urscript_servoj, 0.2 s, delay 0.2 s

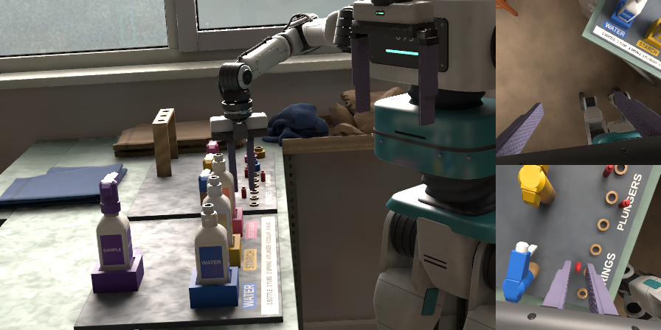R joints 105 111 -123 130 74 -80 -39, 238 -442 43, -1 0 -100, -88 48 1, 27. L joints 134 46 -105 113 -55 95 -115, 361 187 333, 0 0 -100, 0 -100 0, 128. Torso joints 392. Base. Camera 1236 1092 610, -53 -80 -27, -82 57 -6
servoj([1.8381, 1.9421, -2.1404, 2.2743, 1.2934, -1.3967, -0.6815]) # right
rq_move(202) # right
servoj([2.3449, 0.7967, -1.8293, 1.9686, -0.9657, 1.6578, -2.0125]) # left
rq_move(0) # left
set_torso([0.392])
set_base([0.000, 0.000, 0.0000])

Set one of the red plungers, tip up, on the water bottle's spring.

servoj([1.8290, 1.9410, -2.1563, 2.2712, 1.2754, -1.3695, -0.6787]) # right
